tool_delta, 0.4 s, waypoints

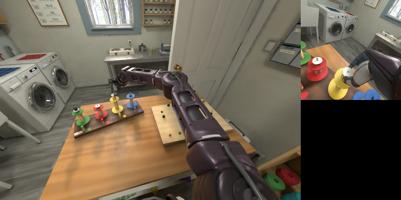R -236 380 521, -29 94 -18, -57 -2 82, 14, tips 13 20 104, 12 55 106, 5 38 52, -9 35 47, -18 35 42. Base. Head -32 39. Camera 550, 0 64 77, 100 0 0

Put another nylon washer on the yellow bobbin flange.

R498500506500500500486t501509498i502491498m500499501r500500500l501499501 B500500500 E500500
